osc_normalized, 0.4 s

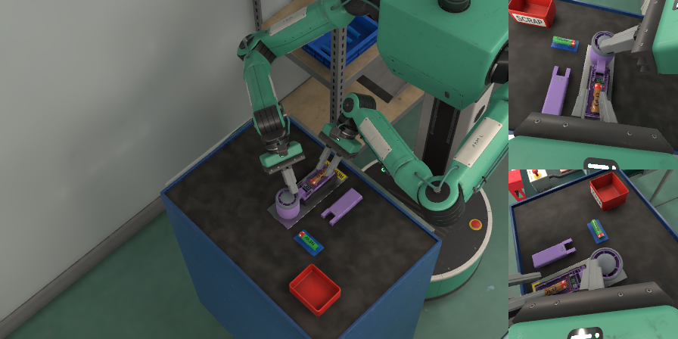R 557 -139 1054, 28 59 -76, 92 -40 3, 0. L 450 -111 1050, 63 -8 -77, -14 -99 0, 22. Camera 1341 544 2788, -37 -39 -84, -63 77 -8

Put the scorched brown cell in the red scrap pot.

[0.000, -0.002, 0.000, 0.000, 0.000, -0.001, 0.99, -0.026, -0.058, -0.020, 0.000, 0.000, -0.001, 0.61]
